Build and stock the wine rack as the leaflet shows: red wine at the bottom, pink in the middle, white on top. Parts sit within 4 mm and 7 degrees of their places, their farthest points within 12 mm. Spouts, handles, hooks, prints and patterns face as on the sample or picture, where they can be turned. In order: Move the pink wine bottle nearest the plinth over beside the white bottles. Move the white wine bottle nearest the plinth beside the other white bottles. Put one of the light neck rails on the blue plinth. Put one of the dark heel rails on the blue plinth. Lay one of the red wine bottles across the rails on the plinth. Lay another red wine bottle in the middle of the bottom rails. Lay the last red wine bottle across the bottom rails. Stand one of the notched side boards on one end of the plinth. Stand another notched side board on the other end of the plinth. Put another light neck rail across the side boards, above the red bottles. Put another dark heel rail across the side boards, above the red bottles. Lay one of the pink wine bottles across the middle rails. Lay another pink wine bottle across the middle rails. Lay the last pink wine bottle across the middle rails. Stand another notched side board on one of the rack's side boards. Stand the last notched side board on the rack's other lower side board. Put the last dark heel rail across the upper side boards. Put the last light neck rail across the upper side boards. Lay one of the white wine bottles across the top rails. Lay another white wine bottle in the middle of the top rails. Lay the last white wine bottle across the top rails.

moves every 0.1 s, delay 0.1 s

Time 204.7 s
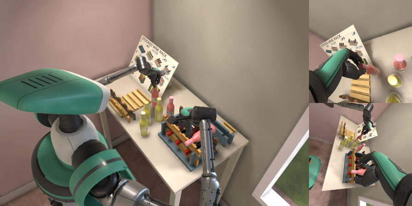C544 R531686411500600500482500598041t515518624i524575625m507575625r490540566l479539560e529659307 L502721517500600499453500412014t519464624i522434625m504436624r490460566l479461560e412707491

hold
hold
L500499500500500500500
hold
hold
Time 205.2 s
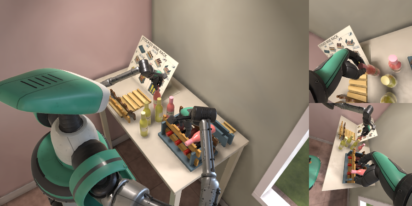C544 R531686411500600500482500598041t515518624i524575625m507575625r490540566l479539560e529659307 L503721515501600499453500412014t519464624i522434625m504436624r490460566l479461560e412707490

hold
hold
L499499500e498497503
L499500500
hold
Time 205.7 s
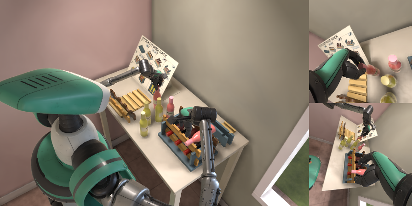C544 R531686411500600500482500598041t515518624i524575625m507575625r490540566l479539560e530659307 L503722515500600499453500412014t519464624i522434625m504436624r490460566l479461560e412706491

hold
hold
L499503500
L499507500
L499510500
L500511501499500500500
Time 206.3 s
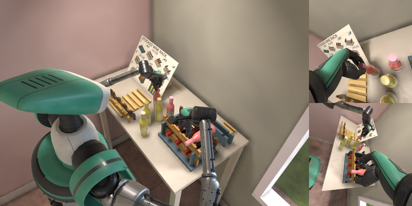C544 R531686411500600500482500598041t515518624i524575625m507575625r490540566l479539560e530659307 L502724515501600499453499412014t519464624i522434625m504436624r490460566l479461560e411707491

L500509501
L500506500
hold
hold
hold
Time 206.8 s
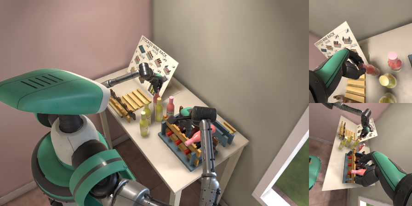C544 R531686411500600500482500598041t515518624i524575625m507575625r490540566l479539560e530659307 L502727515501600498453499412014t519464624i522434625m504436624r490460566l479461560e410708490

hold
L500501500t500485495i499508498m501508497
Lt499500500i500501500m500501500
Lt500501500i500499500m500499500
L500501500t500501500i500498500m500498500
Lt500501500i500498500m500498500
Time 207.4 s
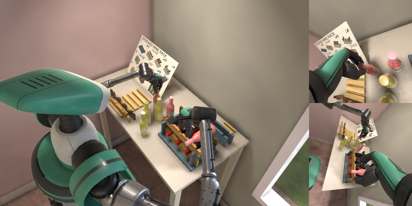C544 R531686411500600500482500598041t515518624i524575625m507575625r490540566l479539560e530659307 L502727515500600498453499412018t519466625i523432625m504434624r490460566l479461560e410708490

Lt500502500i500497500m500497500
Lt498514500i500491500m500490501
Lt497516499m501488501
Lt497512500i501495500m502492501
Li501500500m502498500
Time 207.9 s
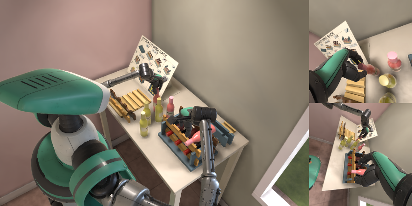C544 R531686411500600500482500598041t515518624i524575625m507575625r490540566l479539560e530659307 L502727516500600498453499412043t517481624i523423625m505423625r490460566l479461560e410708490

Li501502500m501503500
Lt499500500
hold
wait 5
L500495500m501499500
L500490500500501500500
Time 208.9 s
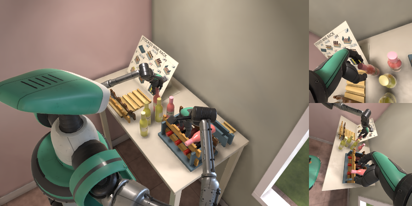C544 R531686411500600500482500598041t515518624i524575625m507575625r490540566l479539560e530659307 L502727516500600498453499412042t515481625i524425625m506425625r490460566l479461560e410708490

L500485500500505500500
L499483500500511500500
L499485500500519500500
L500489500500526499500
L500493501500530499500
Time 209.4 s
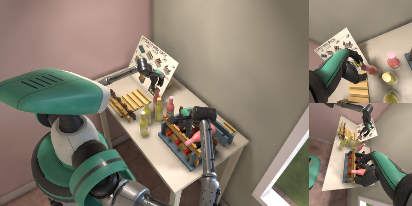C544 R531686411500600500482500598041t515518624i524575625m507575625r490540566l479539560e530659307 L502720516500600498433499426042t515481625i524425625m507425625r490460566l479461560e408705492

L499495501500531500500
L499496501500532500500
L500496500500532499500
L500496501500532499500
L499497501500532500500
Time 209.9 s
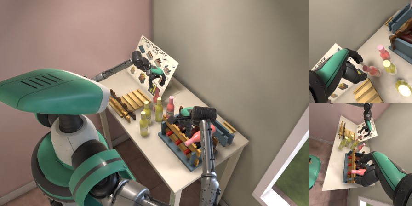C544 R531686411500600500482500598041t515518624i524575625m507575625r490540566l479539560e530659307 L502718516500600499405500468042t515481625i524425625m507425625r490460566l479461560e403702494

L499497501500532500500
L500498500500532499500
L500498500500532499500
L500499500500532499500
L500499501500532500500
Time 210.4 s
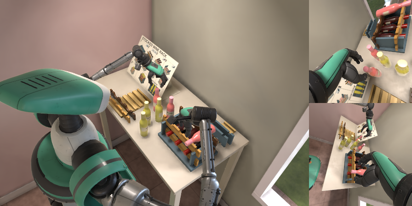C544 R531686411500600500482500598041t515518624i524575625m507575625r490540566l479539560e530659307 L502717516500600499403500523042t515481625i524425625m507425625r490460566l479461560e409699496

L500499501500531500500
L499499500500531499500
L500500499500529499500
L500500500500522500500
L500499500500515500500
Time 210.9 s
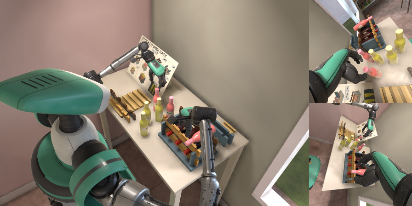C544 R531686411500600500482500598041t515518624i524575625m507575625r490540566l479539560e529659307 L502717517501600499429501571042t515481625i524425625m507425625r490460566l479461560e421694495

L499499500500508500500
hold
hold
hold
L500505502501496500500t500499500i500501500m500501500
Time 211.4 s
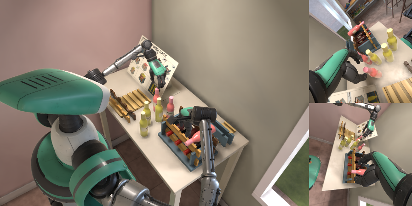C544 R531686411500600500482500598041t515518624i524575625m507575625r490540566l479539560e530659307 L502717517501600499434501575042t515481625i524425625m507425625r490460566l479461560e422693495

L500512503502494501500t500490498i500505499m499504499r500500499l500500499
L499520503502493501500t500498500i500502500m500502500r500500501l501500500
L499523502501495501500t500494499i500503500m500503500r500500499
L499520501500497500500t501484496i499509498m500508498r500500498l500500498
L500514501t500498500i500501500m500501500r500499500l499500500
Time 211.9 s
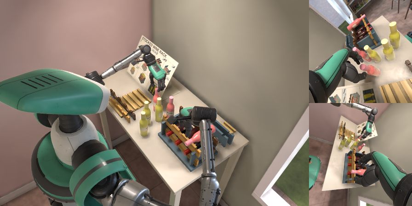C544 R531686411500600500482500598041t515518624i524575625m507575625r490540566l479539560e530659307 L502725518499600501428499570029t515473623i524430625m506429625r490460565l479461559e419697495

Lt500505501r500500501l500500501
L500502500t499511503
Lt500506501m500499501
hold
Lt501491500i497507500m497508500
Lt502479498i498510499m497512497
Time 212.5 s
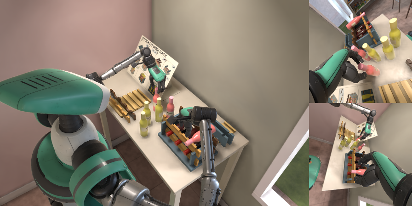C544 R531686411500600500482500598041t515518624i524575625m507575625r490540566l479539560e530659307 L502727518500600501428499569032t515476624i523430625m506430625r490460566l479461560e419697494

Lt503475495i498514496m498514494
Lt504474492i500514495m500514493
Lt504469487i500514495m501513493
Li500514495m501512495
Lt502470487
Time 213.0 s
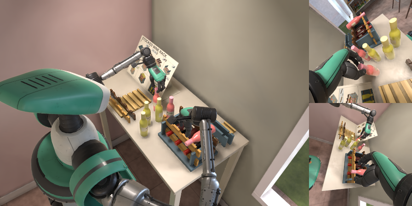C544 R531686411500600500482500598041t515518624i524575625m507575625r490540566l479539560e530659307 L502727518500600501428499569014t518466624i523435624m503438623r490460566l479461560e419697494

Lt501471487m502511495
Li497516495
Lt500472488
hold
hold
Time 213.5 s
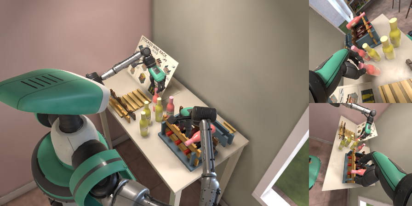C544 R531686411500600500482500598041t515518624i524575625m507575625r490540566l479539560e530659307 L502727518500600501428499569014t519464624i524434625m504437623r490460566l479461560e419697494

R507500499500503500500 L500495500
R517500497500507500500 L500489500
R532500494500512500500 L500475498502503502500
R542500492500515500500e497498495 L501461496505507504500
R548500491500516500500 L504448490510513508500
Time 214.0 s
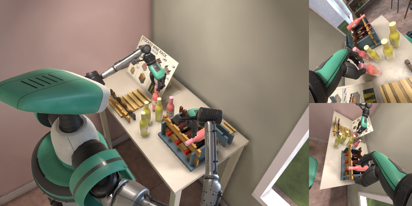C544 R542686409500600499496501600041t515518624i524575625m507575625r490540566l479539560e529659306 L502719518497600504431495572014t519464624i524434625m504437623r490460566l479461560e422693495

R548499491501516500500 L507443482515519511500e528459502
R538500492500513500500 L510444472519523512500e527453501
R525500494500510500500 L512448465521525512500e525452497
R512499498500505499500 L513455457522526510500e522455494
L514464450523526508500e519459491
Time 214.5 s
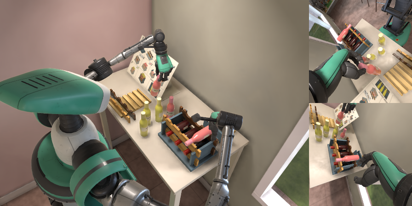C544 R559687406499600500516500599041t515519624i524575625m507575625r490540566l479539560e529659306 L507690502488589544472455585014t519464624i524434625m504437623r490460566l479461560e434671495

L515473445524526506500e517459489
L516480441524525504500e515455487
L517490438524525501500e514455483
L517497438524525499500e515455478
L516506439524526497500e517466476
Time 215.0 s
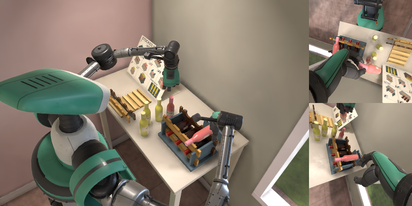C544 R559686406500600500516500599041t515519624i524575625m507575625r490540566l479539560e529659306 L517683473513561578508421561014t519465624i524434625m504437623r490460566l479461560e443649487

L515513442523526495500e520481476
L514521445523526492500e520494479
L513528450522525490500e519498480
L511536456521525488500e518505483
L509542464521525486500e517514487
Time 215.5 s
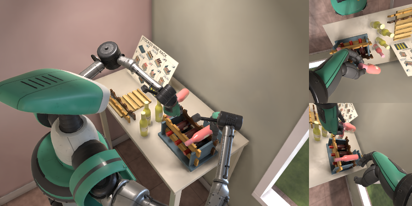C544 R559686406500600500516500599041t515519624i524575625m507575625r490540566l479539560e529659306 L525696448556523580513403519014t519465625i524434625m504437623r490460566l479461560e453645476

L507549472519525484500
L505552480516524484500
L502544489512519487500
L500531495508513491500e505518501
L500515499504507495500e500513503
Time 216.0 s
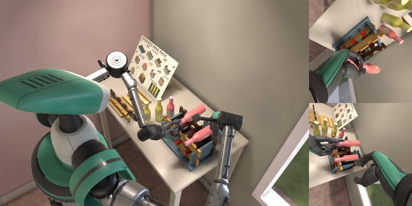C544 R559687406500600500516500599041t515519624i524575625m507575625r490540566l479539560e529659306 L528715440580494560495400496014t519465625i524434625m504437623r490460566l479461560e458654472

L500505500e500506502
Le500500500
hold
L499500500
L499505501500501499500e499508503
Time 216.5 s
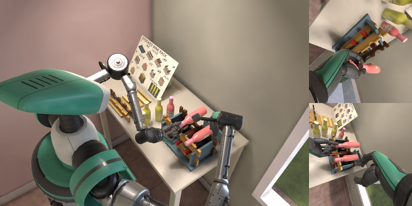C544 R559686406500600500516500599041t515519624i524575625m507575625r490540566l479539560e529659306 L528716439581492558493400496014t519465625i524434625m504437623r490460566l479461560e458655473

L498511501499502500500e498515506
L498518502498503500500e496521509
L497523502497503500500e494527511
L498523502497503499500e492527512
L498522501498503500500e494522508
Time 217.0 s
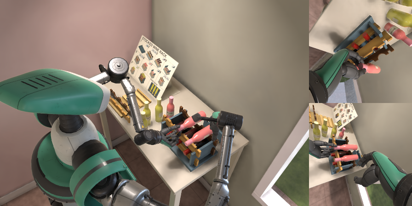C544 R559686406500600500516500599041t515519624i524575625m507575625r490540566l479539560e529659306 L527727440584495554494400501014t519465625i524434625m504437623r490460566l479461560e456666478

L499518501e497518503
L500513500e499515500
L500509500e498514501
L499505500e497512502
L499503500
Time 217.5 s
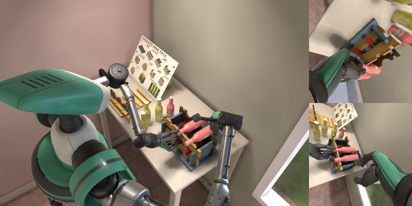C544 R559686406500600500516500599041t515519624i524575625m507575625r490540566l479539560e529659306 L527732440585495553494400501014t519465625i524435625m504437623r490460566l479461560e454674479

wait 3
L500500499t500485495i498508498m501506498
Lt500499500i500500501m500500501
Lt500501500i500499500m500499500
Lt500501500i500498500m500498500
L500500500t500501499i500498499m500498499
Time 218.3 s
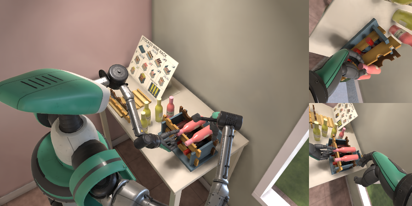C544 R559686406500600500516500599041t515519624i524575625m507575625r490540566l479539560e529659306 L527732440585495553494400501018t519468625i524433625m504436624r490460566l479461560e454674479

L499501501t500502500i500497500m500497500
Lt498513499i500492500m500490501
Lt497516499i500491501m501489502
Lt497512499i499494500
Lt498504500i499499500m502498501
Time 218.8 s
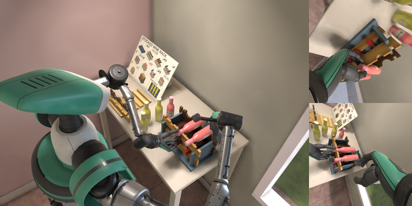C544 R559686406500600500516500599041t515518624i524575625m507575625r490540566l479539560e529659306 L527733440585495553494400501043t516482624i524424626m505425625r490460566l479461560e454675479

Lt499500500m501500500
L496499497
L491498495
L484495491498500501500
L478491490494500503500
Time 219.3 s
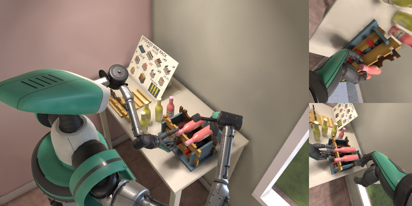C544 R559686406500600500516500599041t515518624i524575625m507575625r490540566l479539560e529659306 L525732439585495553494400501042t516482624i523425625m506425625r490460566l479461560e454675479

L474482492486499507500
L473473496480499510500
L475469502475498512500
L478470506474497512500
L485477507479496510500
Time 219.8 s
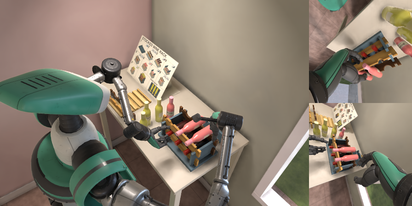C544 R559686406500600500516500599041t515519624i524575625m507575625r490540566l479539560e529659306 L512722436582525551508405532042t516482624i523425625m506425625r490460566l479461560e440670491

L491485506486497507500
L497493503493499504500
hold
hold
hold
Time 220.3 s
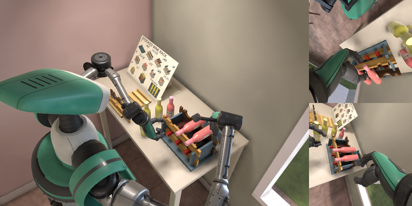C544 R559686406500600500516500599041t515519624i524575625m507575625r490540566l479539560e529659306 L508718438578540548515414548042t516482624i523425625m506425625r490460566l479461560e435668495

hold
B506506500
B515516499
L500500503 B525526498
B530531497
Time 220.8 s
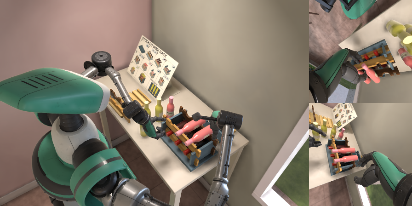C544 R560686414500600501517499599041t515518624i524575625m507575625r490540566l479539560e530659313 L510717446578540548515413547042t516482624i523425625m506425625r490460566l479461560e436668502

B531533498
L500501502499500500500 B527529498
R499499496 L499499497 B519520499
B509509499
hold
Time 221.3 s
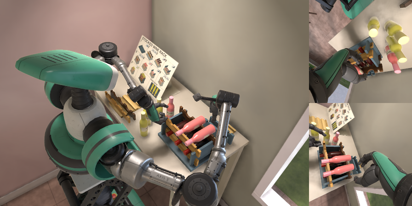C544 R563687431500600499517501599041t515519624i524575625m507575625r490540566l479539560e532659330 L512718463578541547515414549042t516482624i523425625m506425625r490460566l479461560e439669519

hold
hold
hold
hold
hold
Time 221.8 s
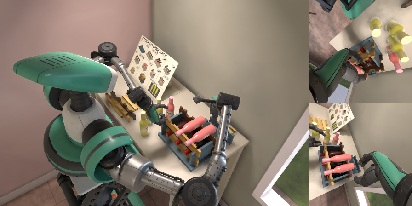C544 R563687429500600500517500599041t515519624i524575625m507575625r490540566l479539560e532659329 L512718462578541547515414548042t516482624i523425625m506425625r490460566l479461560e439669519

hold
hold
L498496502495499503500
L496493508490497506500
L495490516482493511500
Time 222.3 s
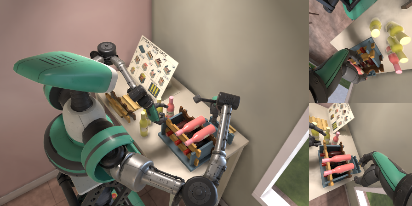C544 R563686428500600500517500599041t515518624i524575625m507575625r490540566l479539560e532659329 L511716462576547546518418554042t516482624i523425625m506425625r490460566l479461560e436668520

L494488522477491514500
L497488528474489516500
L501490531474488517500
L506494534475486519500
L510498536476485519500
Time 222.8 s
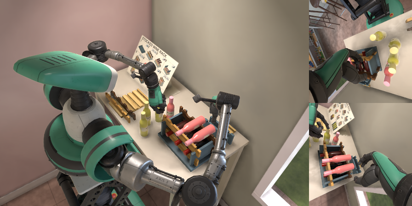C544 R562686429500600500517500599041t515519624i524575625m507575625r490540566l479539560e532659329 L510713478546584528521459589042t516482624i523425625m506425625r490460566l479461560e425670524

L514502537478484520500
L518505539479484521500
L522507539481483521500e528503489
L525509537484483520500
L521508529489487516500
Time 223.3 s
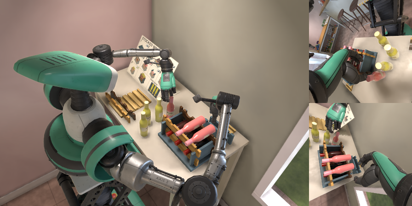C544 R563686429500600500517500599041t515519624i524575625m507575625r490540566l479539560e532659329 L518716494511599506503493600042t516482624i523425625m506425625r490460566l479461560e435673520

L515507520493491511500
L508504510497495506500
L503501504
hold
hold
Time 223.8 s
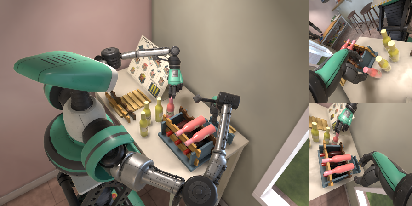C544 R563686429500600500517500599041t515519624i524575625m507575625r490540566l479539560e532659329 L522718500500600500495500600042t516482624i523425625m506425625r490460566l479461560e443674516

hold
hold
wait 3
L500505502500498500500t499499500i500501500m500501500
L501511503500497500500t500491499i500504500m500504499r500500499l500500499
L501518502501496500500t500498500i500502500m500502500r500500499
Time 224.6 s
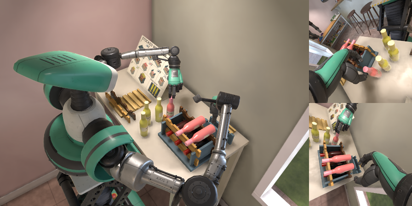C544 R563686429500600500517500599041t515519624i524575625m507575625r490540566l479539560e532659329 L522719500500600500493500600041t515481624i523425625m506425625r490460566l479461560e442675516

L501521501501497500500t500494499i500503499m500503499
L501519501t501483496i499509498m500509498r500500498l500500498
L500513500t500498500i500501500m500501500r500500501l500500501
L500505500t501490498i500506500m500505499r500500499l500500499
Lt499511503i501496502m500496502r500500501l500500501
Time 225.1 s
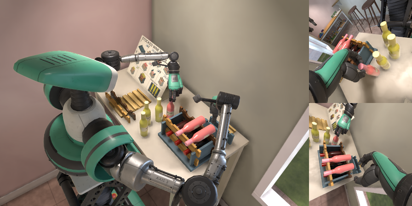C544 R563686429500600500517500599041t515519624i524575625m507575625r490540566l479539560e532659329 L522727501500600501490499600023t516469623i523432624m506432624r490460565l478461559e442678516

Lt499508502i501497501r500500501
hold
Lt501493500i497508500m498508500
Lt503477496i498514496m498514494
Lt504474494i498514496m499514494
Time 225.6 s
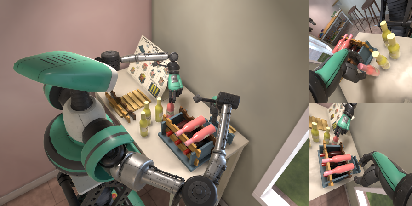C544 R563686429500600500517500599041t515519624i524575625m507575625r490540566l479539560e532659329 L522728501500600501490499600026t515473625i522433626m505433626r490460566l478461559e442678516

Lt504474492i499514495m500513493
Lt504469487i499514495m501513493
hold
hold
Lt501471487
